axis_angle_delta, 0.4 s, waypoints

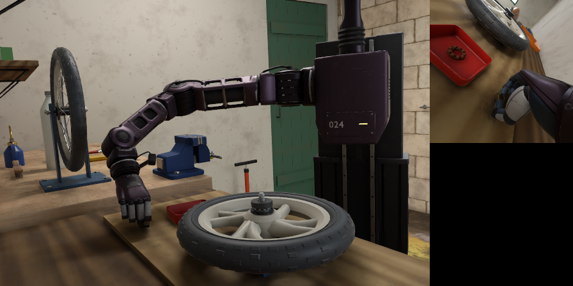R 480 -380 12, 0 0 -100, 54 84 0, 6, tips 15 25 90, 15 51 91, 5 37 60, -8 34 54, -18 33 49. Base. Camera 1036 119 278, -87 -48 -12, -48 88 -6

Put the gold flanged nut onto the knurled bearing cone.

position: 0.0 0.1 1.4; gripper: 0.0; thumb: 0.1 0.6 -0.2; index: 0.1 -0.5 -0.2; middle: 0.0 0.0 -0.4; ring: 0.0 0.0 -0.2; little: 0.1 0.0 -0.3
base: 0.0 0.0 0.0
